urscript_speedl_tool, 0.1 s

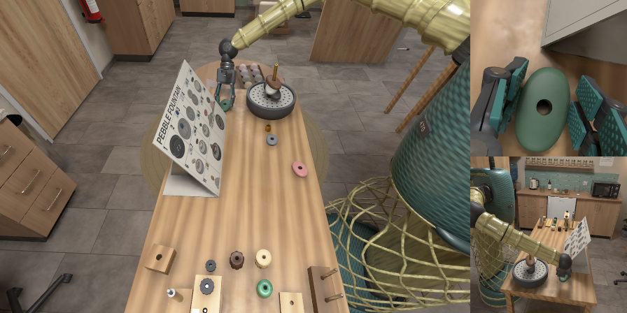R -42 626 833, -8 84 -54, -99 0 15, 52. Base. Camera 1458, 1 78 63, 100 -1 0

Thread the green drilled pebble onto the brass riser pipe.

speedl(in_tool([0.040, -0.003, -0.058, 0.00, 0.00, 0.00]), a=5)
rq_move(158)
set_base([0.000, 0.000, 0.00])
